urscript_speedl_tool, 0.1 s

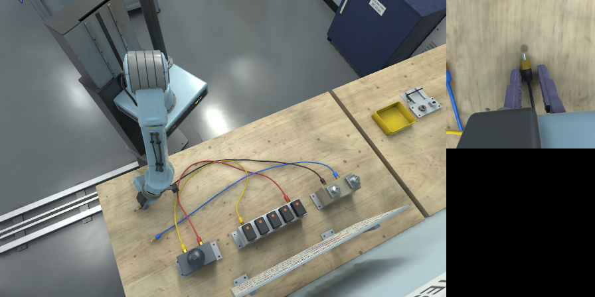R -274 960 215, -43 84 -33, -62 -1 79, 23. Camera 975, 1 91 42, 100 -1 0

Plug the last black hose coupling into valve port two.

speedl(in_tool([-0.001, -0.001, 0.003, 0.00, 0.00, 0.00]), a=5)
rq_move(253)
